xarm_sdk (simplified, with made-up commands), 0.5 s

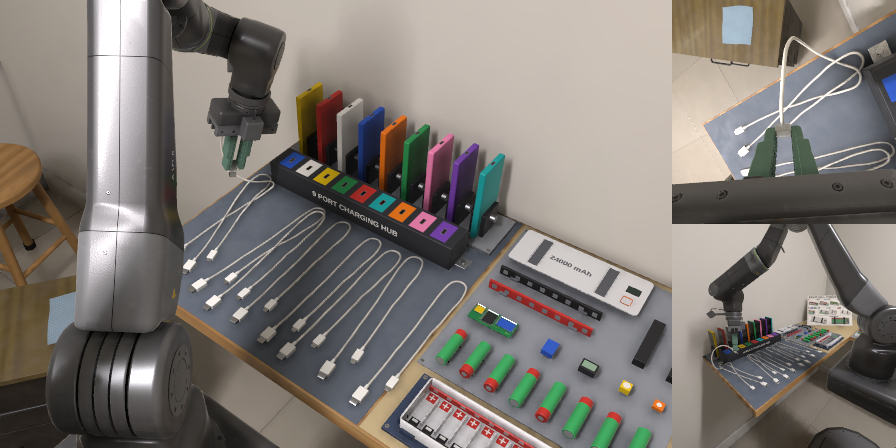R 517 302 126, -21 21 -96, 87 -40 -28, 15. Base. Camera -119 -424 836, 58 46 -67, 60 -80 -2
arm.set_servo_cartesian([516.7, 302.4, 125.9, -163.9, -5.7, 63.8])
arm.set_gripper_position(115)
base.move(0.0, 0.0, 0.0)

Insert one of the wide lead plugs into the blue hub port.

arm.set_servo_cartesian([620.7, 277.0, 114.7, -179.4, -29.4, 88.9])
arm.set_gripper_position(3)
